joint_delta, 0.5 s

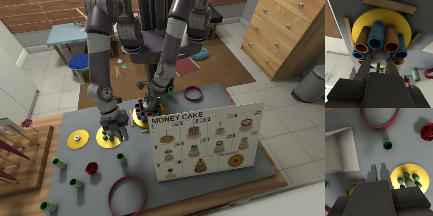R joints 18 29 34 74 28 28 -38, 562 -304 126, 35 12 -93, -4 -99 -14, 13. L joints -38 34 26 85 50 26 84, 395 -172 103, 0 -43 -90, 100 0 0, 39. Torso joints 667. Base. Camera 885 -193 725, -58 11 -81, 22 97 -3

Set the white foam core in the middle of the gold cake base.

R449769443166656497252500 L500512512489518492480512 B500500500
